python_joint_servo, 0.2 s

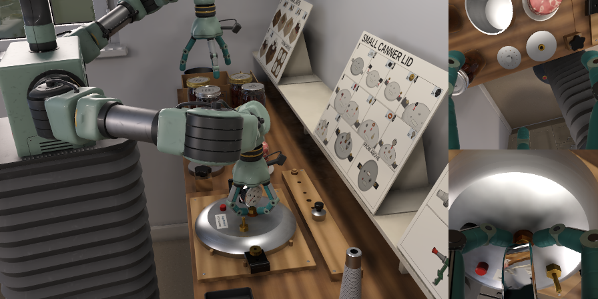R joints 93 50 -110 115 -121 88 -36, 441 -252 43, 0 0 -100, -26 -97 0, 26, tips 0 -22 132, 18 10 132, -18 11 132. L joints 114 36 -91 103 -110 122 -64, 459 161 299, 0 0 -100, 0 -100 0, 142, tips 0 82 147, 71 -41 147, -71 -41 147. Torso joints 404. Base. Camera 129 -1177 673, 24 87 -43, 96 -29 -5
right.servo_j([1.632, 0.875, -1.914, 2.000, -2.110, 1.530, -0.625])
right.gripper.move(0.026)
right.move_thumb(0.000, -0.022, 0.132)
right.move_index(0.018, 0.010, 0.132)
right.move_middle(-0.018, 0.011, 0.132)
left.servo_j([1.991, 0.622, -1.584, 1.789, -1.922, 2.131, -1.112])
left.gripper.move(0.142)
left.move_thumb(0.000, 0.082, 0.147)
left.move_index(0.071, -0.041, 0.147)
left.move_middle(-0.071, -0.041, 0.147)
torso.move(0.404)
base.move(0.000, 0.000, 0.000)

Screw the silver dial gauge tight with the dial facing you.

right.servo_j([1.703, 0.855, -2.016, 1.999, -2.057, 1.449, -1.260])
right.gripper.move(0.027)
left.servo_j([1.990, 0.622, -1.584, 1.790, -1.923, 2.130, -1.111])
